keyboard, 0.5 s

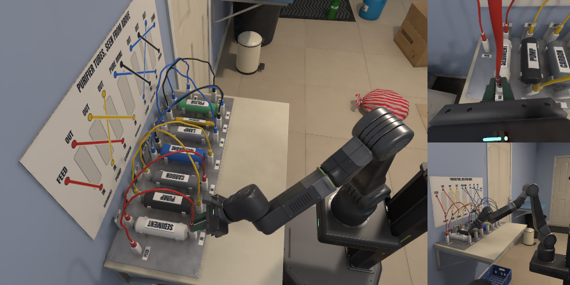R -62 880 356, -71 71 0, 0 0 100, 14. Base. Camera 999, 0 79 61, 100 0 0

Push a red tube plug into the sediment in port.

> f3 w1 k1 e1 l5 x13
